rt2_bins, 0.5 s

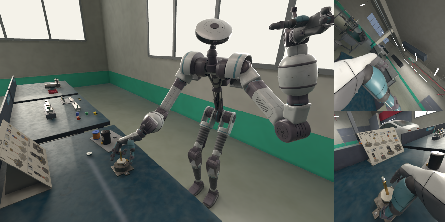R 838 -117 60, 57 30 -77, 45 -89 -1, 64, tips 21 0 154, 22 115 155, 9 54 92. L 557 523 741, 94 -35 -2, -35 -93 -13, 119, tips 21 13 152, 30 -130 154, 6 -130 154. Base. Camera 1276 626 667, -69 -63 -35, -67 74 0

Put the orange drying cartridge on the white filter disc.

0 100 91 157 128 128 122 119 128 128 128 128 128 128 128 128 128 128 128 128 128 128 128 0 128 128 128 128 128 128 128 128 128 128 128 128
